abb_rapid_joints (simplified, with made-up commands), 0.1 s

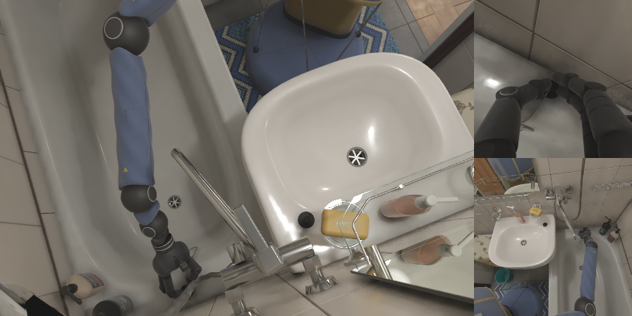R joints 67 22 -76 56 -33 -3 131, 1130 -10 608, 55 54 -64, 83 -46 32, 4, tips 0 -14 176, 15 8 176, -15 17 178. Torso joints 513. Camera 945 81 1880, -19 -9 -98, -41 91 -1
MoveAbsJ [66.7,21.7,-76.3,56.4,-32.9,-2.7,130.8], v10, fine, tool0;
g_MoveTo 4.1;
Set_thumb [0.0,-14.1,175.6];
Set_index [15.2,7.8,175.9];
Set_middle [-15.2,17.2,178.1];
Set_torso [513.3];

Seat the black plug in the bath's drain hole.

MoveAbsJ [66.7,21.9,-76.2,56.8,-33.1,-2.8,131.0], v20, fine, tool0;
g_MoveTo 0.0;
Set_thumb [0.0,-8.1,173.6];
Set_index [15.2,6.8,175.9];
Set_middle [-15.2,9.2,176.1];
